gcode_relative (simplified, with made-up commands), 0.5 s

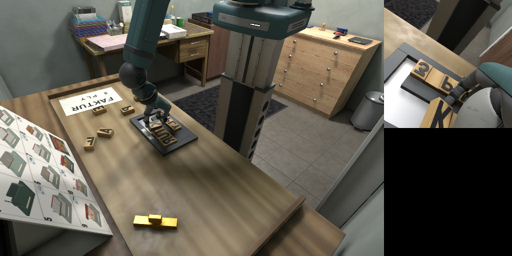R 501 -38 56, 14 -18 -97, -95 26 -19, 31, tips 15 15 125, 16 76 125, 7 45 64. Camera 894 470 534, -60 -51 -62, -67 74 4

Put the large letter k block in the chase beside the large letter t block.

G91 G1 X4.0 Y-3.6 Z-10.8 A0.3 B6.4 C-0.1 S15.3
M100 (thumb) 0.4 1.1 0.6
